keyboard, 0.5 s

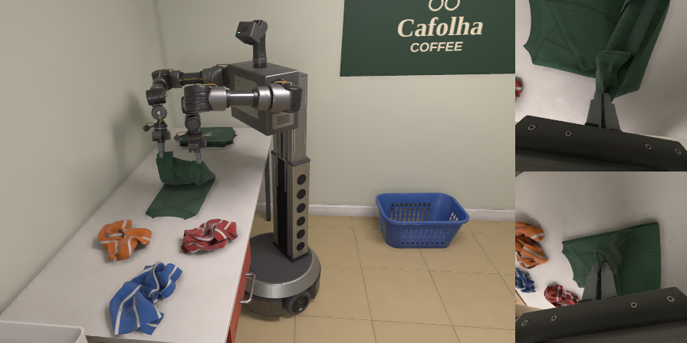R -508 722 1609, -3 95 -30, 10 30 95, 4. L -314 731 1548, 1 100 9, 11 -9 99, 2. Base. Camera 1723, -2 46 89, 100 4 0

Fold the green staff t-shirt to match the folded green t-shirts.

R> a1 r1 w9 e1 x3 L> a2 w5 e1 x2 B 0 0 0.2
